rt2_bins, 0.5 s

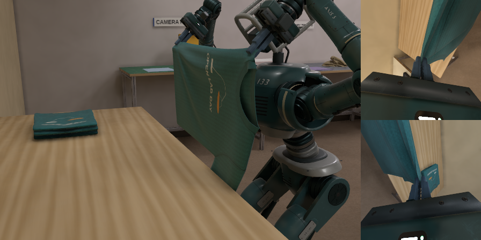R 294 -320 1201, 70 0 -71, 71 0 70, 4. L 303 312 1206, 68 0 -73, -73 1 -68, 4. Base. Camera 784 1180 1269, -30 -92 -24, -95 31 -1

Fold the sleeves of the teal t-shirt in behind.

0 163 129 96 127 143 127 251 162 128 95 128 142 128 252 128 128 128
